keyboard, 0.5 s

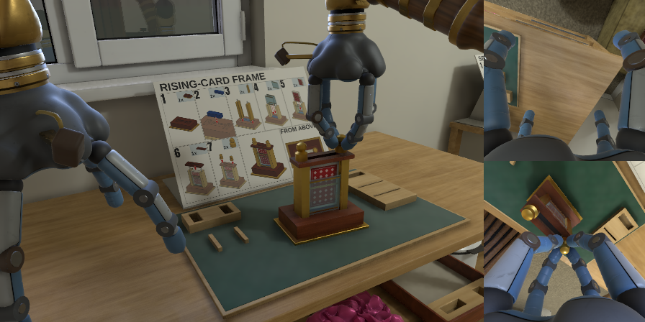R 171 197 628, 0 100 0, 92 0 39, 16, tips 0 -17 179, 17 1 179, -1 18 179, -18 0 179. L -193 221 342, 8 99 6, -5 7 -100, 195, tips 0 110 179, 110 0 179, 0 -110 179, -110 0 179. Base. Camera 1127, -2 35 94, 100 5 0

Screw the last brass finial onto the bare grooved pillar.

R> f1 w1 q57 z6 thumb 0 -2 -1 index 3 -1 -1 middle 0 2 -1 ring -3 1 -1
